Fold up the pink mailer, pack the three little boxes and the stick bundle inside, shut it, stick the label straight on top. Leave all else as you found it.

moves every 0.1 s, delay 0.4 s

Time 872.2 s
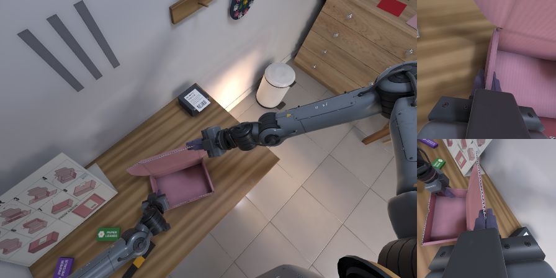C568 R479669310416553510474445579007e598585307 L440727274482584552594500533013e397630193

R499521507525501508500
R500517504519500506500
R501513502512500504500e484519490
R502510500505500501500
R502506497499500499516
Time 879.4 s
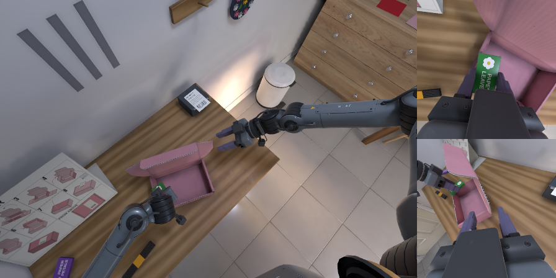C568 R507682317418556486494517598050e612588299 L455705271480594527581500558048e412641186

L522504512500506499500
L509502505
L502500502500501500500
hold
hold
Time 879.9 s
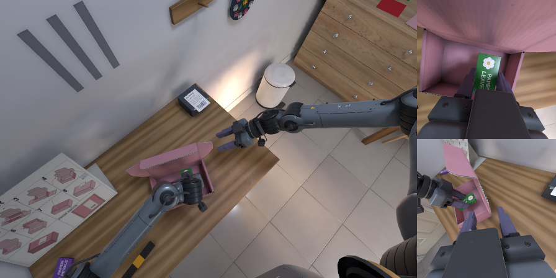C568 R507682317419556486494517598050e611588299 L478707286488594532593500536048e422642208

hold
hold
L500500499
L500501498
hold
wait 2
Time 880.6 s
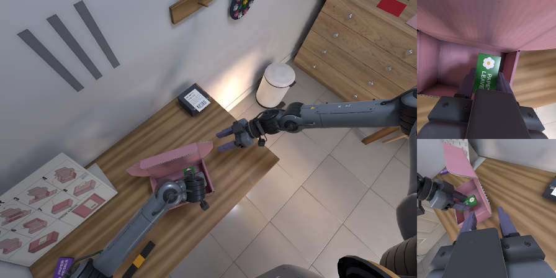C568 R507682317418556486494517598050e611588299 L479707287488594532594500534048e424642210

L500505500
L500512500
L500522499
L500529499
L500532499
L500530499e499495513
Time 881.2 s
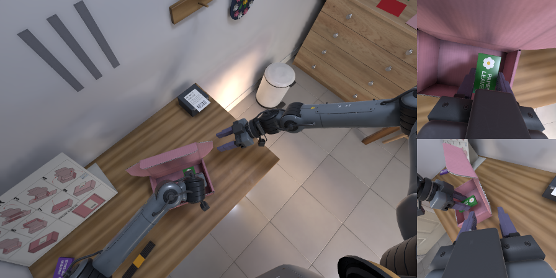C568 R507682317418556486494517598050e611588299 L479709286488594532594500534048e423641211

L500523499e500496510
L500515500500500500514
L500507499
hold
hold
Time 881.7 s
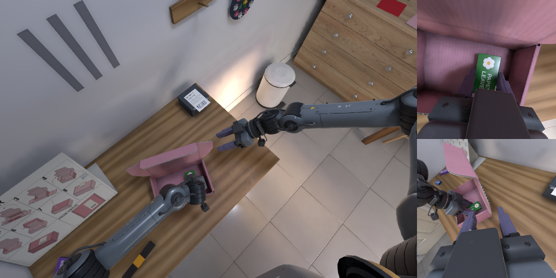C568 R507682317419556486494517598050e611588299 L480725286488594532594500534048e422638218

hold
hold
hold
hold
L500482500
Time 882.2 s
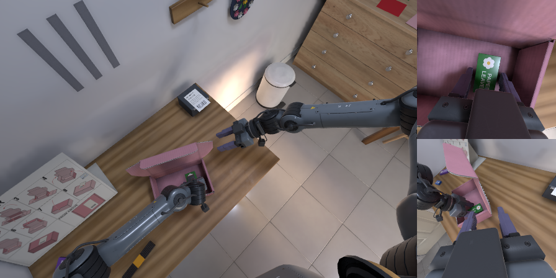C568 R507682317418556486494517598050e611588299 L479727286488594532594500534062e422638218

L498463499500500500525
L488457496
L477461490500498500500
L465472482500491500500
L456484473500483500500e485503459
L449491465500476500500
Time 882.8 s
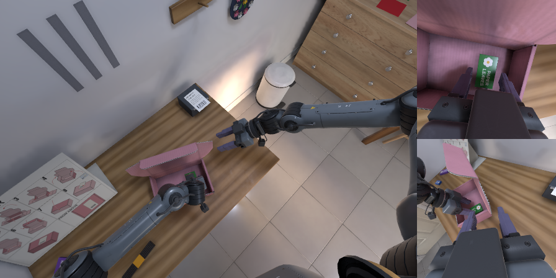C568 R507682317418556486494517598050e611588299 L478715285489594532594500534062e419640212

L444493461500470501500
L442495457500468501500
L442497457500468500500
L443499460500470500500
L446500463500471501500
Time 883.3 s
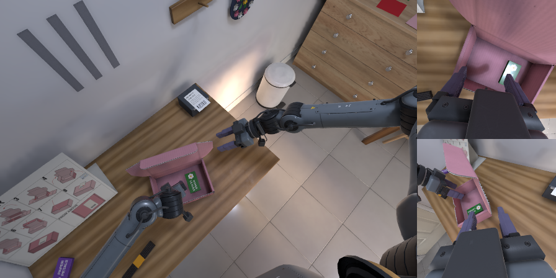C568 R507682317418556486494517598050e612588299 L456705272480594528581499559087e413641193

L448500466500470501500
L449501466500469501500
L450502466500467500500
L449503466500464500500
L449504465499463501500
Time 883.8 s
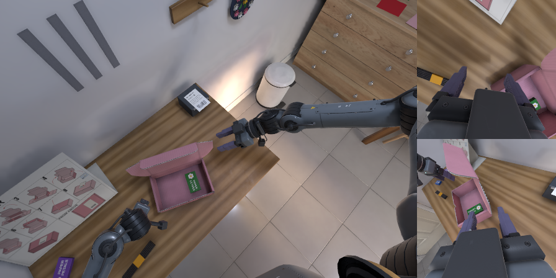C568 R507682317418556486494517598050e611588299 L423704248468594510529499596087e415638159

L450503466499462501500e532510503
L450504466500461501500e528512512
L452506467500461501500e519511518
L453506468500462500500e509509522
L454506469500463500500e500508524
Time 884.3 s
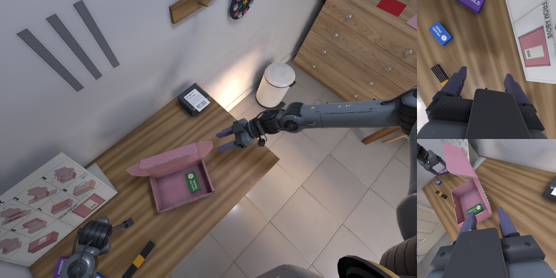C568 R507682317418556486494517598050e611588299 L395706229469594487462500593087e434642151

L455508470500464500500
L455510471500466501500
L456517472500467501500
L460523475500469501500
L476516486500481500500
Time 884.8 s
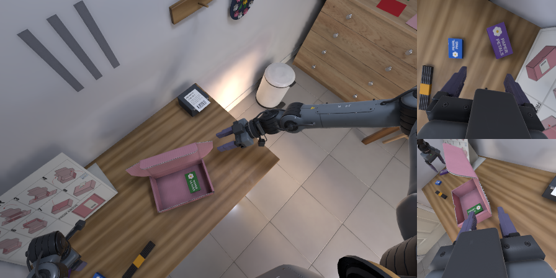C568 R507682317418556486494517598050e611588299 L369709211485594470411501545087e438647163

hold
L501502502
hold
hold
hold
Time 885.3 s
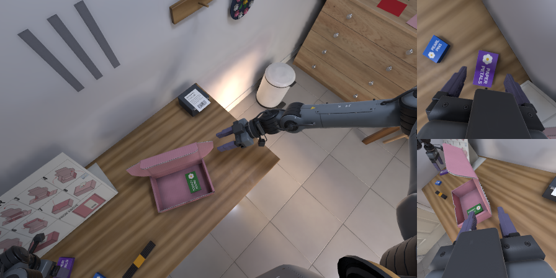C568 R507682317418556486494517598050e612588299 L353717200499594466400501504087e428646172

L499500501
L499500502
hold
hold
hold
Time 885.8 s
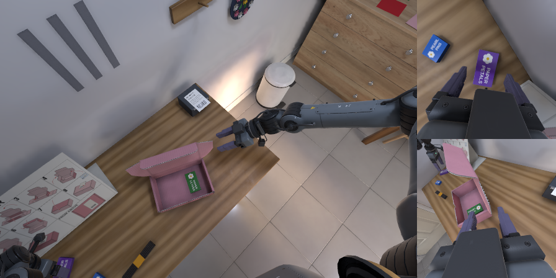C568 R507682317418556486494517598050e611588299 L353717200499594466400500505087e428646172

L501513499500501500485
L501525498500503500500
L501526497
L500521497
L500514498
L500508499
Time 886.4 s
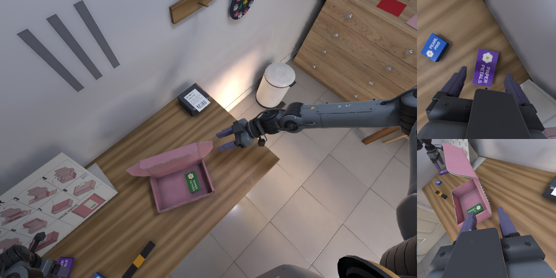C568 R507682317418556486494517598050e611588299 L353719201499594466400500505087e428646172

hold
hold
hold
L500500500500500500460
L500500500500500500460
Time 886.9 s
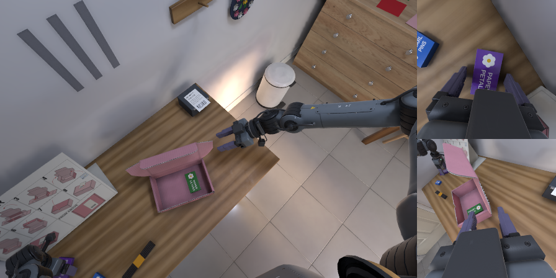C568 R507682317418556486494517598050e611588299 L353729199498594466400500507087e426646173

L500500500500500500460
L500500500500500500490
L500499500500500500490
L500491500500500500490
L502480501500502500500
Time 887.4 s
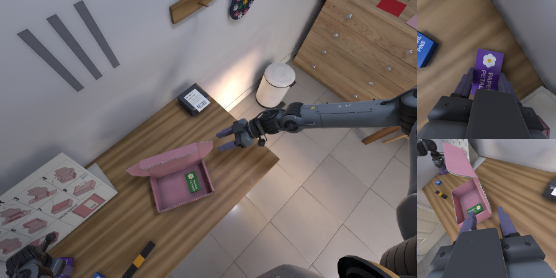C568 R507682317418556486494517598050e611588299 L353729199498594466400500507054e426646173

L510466507499509500500
L520457514499517500500
L529464521500525500500
L535478525500530500500
L538487528499532499500
L538492529499532499500
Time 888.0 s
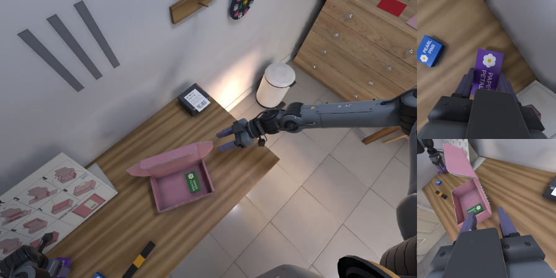C568 R507682317418556486494517598050e611588299 L355721201495594466401500513054e430646170

L539494530500534500500e502494482
L540495531500536500500e496492482
L542495533500538499500
L544496534500539499500
L545497535500540499500
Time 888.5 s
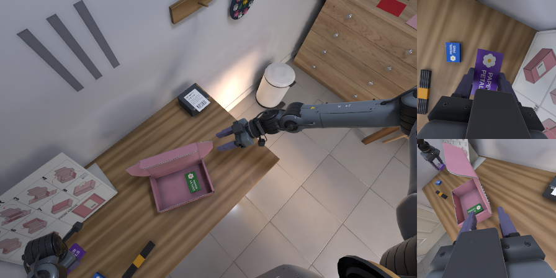C568 R507682317419556486494517598050e611588299 L373708214478594473422500563054e438645157

L546498536500540499500
L548498536500539499500
L549499536500538499500
L549500535500536499500
L549500535500534499500
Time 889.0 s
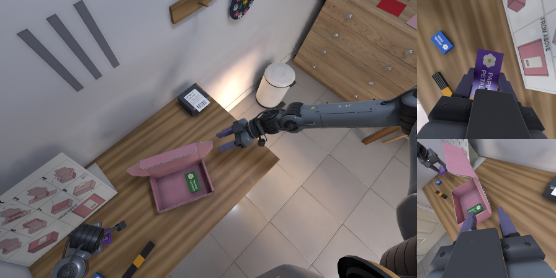C568 R507682317418556486494517598050e611588299 L396705232465594494483500599054e428639149

L548500536500532499500e483502540
L548501536500529499500
L548503536500527500500
L550505536500526500500
L549506537500525499500
